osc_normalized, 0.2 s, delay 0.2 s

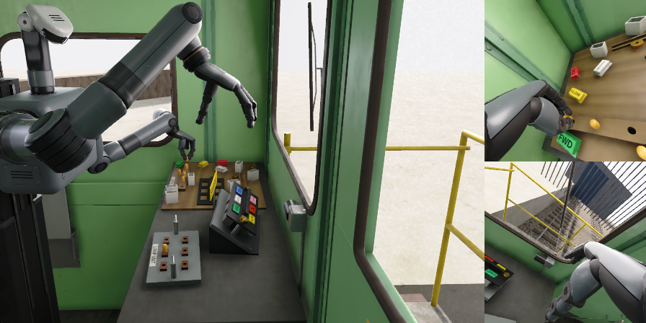R 561 -151 429, 0 0 -100, 100 0 0, 96, tips 17 -13 122, 29 106 123, 6 107 125, -18 107 121. L 300 705 62, 1 0 -100, -73 -68 -1, 4, tips 17 -36 123, 24 -55 124, 6 -57 125, -13 -40 60. Base. Camera 655 -1095 639, -5 95 -31, 100 6 1

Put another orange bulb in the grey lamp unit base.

[0.000, 0.000, 0.000, 0.000, 0.000, 0.000, -1.00, 0.000, 0.000, 0.000, 0.000, 0.000, 0.000, 0.000, 0.000, 0.000, 0.000, 0.000, 0.000, 0.134, -0.261, 0.107, 0.003, 0.006, -0.077, 1.00, 0.002, -0.009, -0.001, 0.000, 0.000, 0.000, 0.000, 0.007, -0.006, 0.000, -0.006, -0.002, 0.000, 0.000, 0.000]
